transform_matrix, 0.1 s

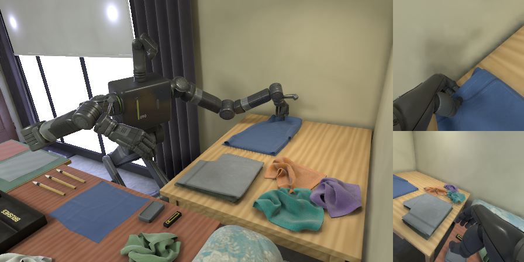R 531 -263 992, -7 42 -90, 88 44 14, 45, tips 15 17 124, 21 77 125, 4 77 125, -13 77 122, -28 79 109. L 440 702 798, 1 -3 -100, 24 -97 3, 0, tips 16 -47 120, 23 -61 126, 3 -57 125, -12 -53 122, -28 -54 109. Base. Camera 1296 -636 1413, -72 57 -40, 64 77 -7
right matrix: -0.461 0.885 -0.067 0.531 0.790 0.444 0.422 -0.263 0.403 0.142 -0.904 0.992; gripper: 0.045; thumb: 0.015 0.017 0.124; index: 0.021 0.077 0.125; middle: 0.004 0.077 0.125; ring: -0.013 0.077 0.122; little: -0.028 0.079 0.109
left matrix: 0.971 0.240 0.011 0.440 0.240 -0.970 -0.026 0.702 0.005 0.028 -1.000 0.798; gripper: 0.000; thumb: 0.016 -0.047 0.120; index: 0.023 -0.061 0.126; middle: 0.003 -0.057 0.125; ring: -0.012 -0.053 0.122; little: -0.028 -0.054 0.109
base: 0.000 0.000 0.000

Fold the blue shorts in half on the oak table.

right matrix: -0.461 0.885 -0.067 0.532 0.791 0.444 0.421 -0.263 0.403 0.141 -0.904 0.992; index: 0.021 0.076 0.125; middle: 0.004 0.076 0.125
left matrix: 0.971 0.240 0.007 0.440 0.240 -0.970 -0.033 0.700 -0.001 0.034 -0.999 0.794; thumb: 0.021 -0.076 0.102; index: 0.019 -0.034 0.114; middle: 0.005 -0.046 0.120; little: -0.028 -0.053 0.109
